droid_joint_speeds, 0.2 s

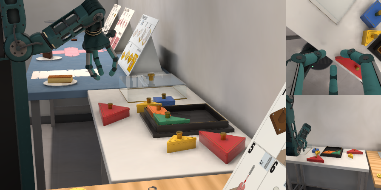R joints -58 -4 125 46 -109 99, 157 288 126, 6 19 -98, 91 -41 -2, 40, tips 0 -29 153, 24 14 153, -25 14 153. Torso joints 811. Base. Camera 1440 -763 439, -70 68 -23, 70 71 -2

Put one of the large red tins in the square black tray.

[-0.13, -0.05, 0.09, -0.07, 0.06, 0.08, 0.73, 0.000, 0.000, 0.000, 0.000, 0.000, 0.000, 0.000, 0.000, 0.000, 0.000, 0.237, 0.000, 0.01]
